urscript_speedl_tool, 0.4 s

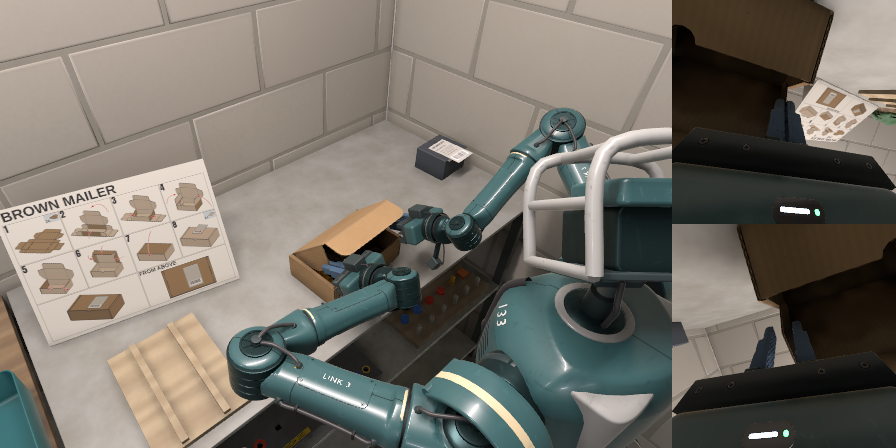R 133 712 810, -63 41 66, -74 -7 -67, 24. L -15 717 656, -67 41 62, -66 7 -75, 2. Base. Camera 825, 0 67 74, 100 0 0

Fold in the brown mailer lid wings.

speedl(in_tool([0.000, -0.002, -0.012, -0.01, -0.01, -0.01]), a=5) # right
rq_move(199) # right
speedl(in_tool([-0.001, 0.000, -0.001, 0.00, 0.00, 0.00]), a=5) # left
rq_move(255) # left
set_base([0.000, 0.000, 0.000])
